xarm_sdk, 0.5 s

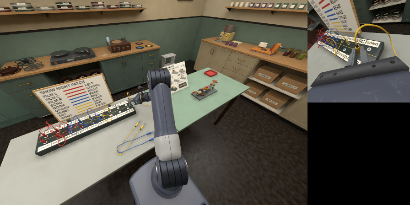R 661 -43 150, 65 64 -41, 64 -75 -16, 12. Base. Head -31 45. Camera 11 110 762, 60 -37 -71, -52 -85 0
arm.set_servo_cartesian([660.6, -43.3, 149.7, -158.9, -63.6, 21.6])
arm.set_gripper_position(94)
base.move(0.0, 0.0, 0.0)
head.move(-31.4, 45.1)

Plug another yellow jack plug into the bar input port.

arm.set_servo_cartesian([668.3, -18.6, 109.0, -179.4, -67.9, 35.5])
arm.set_gripper_position(3)
